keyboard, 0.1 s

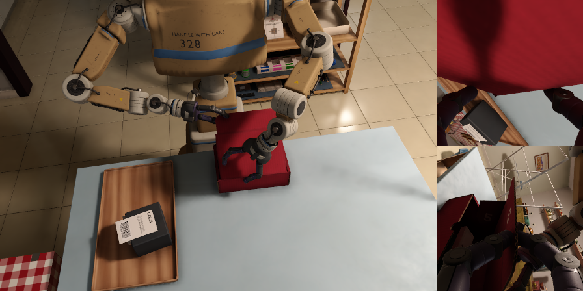R -40 874 863, 97 9 -24, 3 -96 -28, 0, tips 0 -3 144, 0 10 145. L -11 957 703, -59 81 -2, 73 52 -44, 74, tips 0 46 146, 0 -45 147. Base. Camera 1054, -5 76 65, 100 7 0

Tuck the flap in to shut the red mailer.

R> f1 k4 L> x1
